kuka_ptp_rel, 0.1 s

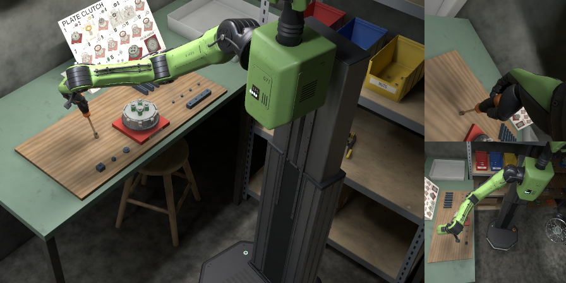R joints 18 45 89 -111 48, 410 -554 1061, -42 -10 -90, 29 -96 -3, 23, tips 15 24 125, 25 63 125, 6 62 126, -11 43 56. Torso joints 858. Base. Camera 992 885 2317, -45 -57 -69, -80 60 4

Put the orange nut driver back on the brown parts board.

PTP_REL {A1 1.18, A2 -0.95, A3 -1.81, A4 1.89, A5 1.08}
GRIP(8.3)
